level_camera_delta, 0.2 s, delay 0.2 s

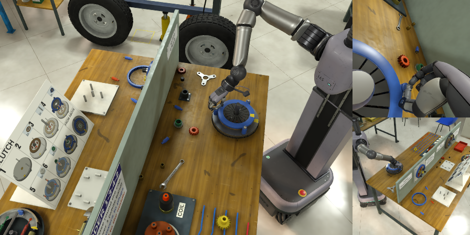R 181 1168 997, -4 100 -2, -88 -5 -47, 4, tips 14 27 91, 15 51 92, 5 37 62, -8 34 55. Base. Camera 1244, 0 78 63, 100 0 0

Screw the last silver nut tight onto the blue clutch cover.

R501500501500602500496t501505497i501494497m500500497r500500497 B500500500
